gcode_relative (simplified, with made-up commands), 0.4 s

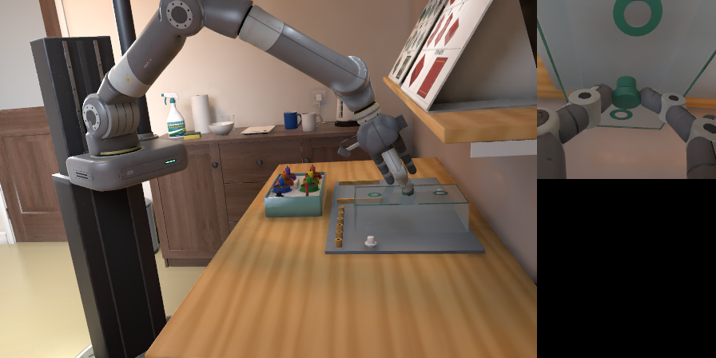R 733 357 118, 35 24 -91, -56 83 0, 23, tips 0 -25 175, 30 96 176, 0 22 177, -30 95 176. Base. Camera 1184 -564 422, -67 69 -26, 73 68 -9

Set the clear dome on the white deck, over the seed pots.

G91 G1 X-23.7 Y2.3 Z27.5 A-0.4 B0.0 C-14.0 S8.6
M100 (index) 0.0 -2.8 0.2
